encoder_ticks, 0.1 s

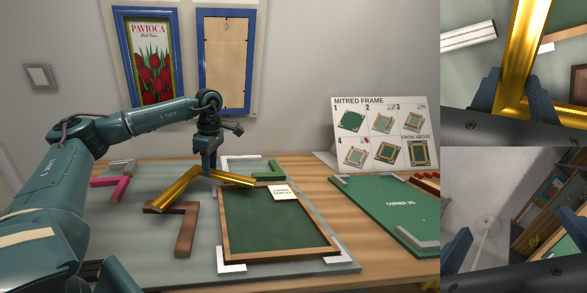R joints 3 140 23 86 -37 111 -164, 323 -355 337, 0 0 -100, 0 100 0, 110. L joints 109 64 -95 95 -81 102 -46, 457 368 82, 0 1 -100, -97 -24 -1, 35. Torso joints 254. Base. Head 37 24. Camera 103 56 367, 73 56 -40, 61 -79 0
2082,3647,2313,3027,1627,3307,183,110,3291,2780,965,3124,1125,3203,1530,35,254,0,0,2048,2475,2319

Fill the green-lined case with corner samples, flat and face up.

2082,3646,2313,3027,1627,3307,183,110,3294,2781,973,3192,1143,3205,1832,24,254,0,0,2048,2474,2319
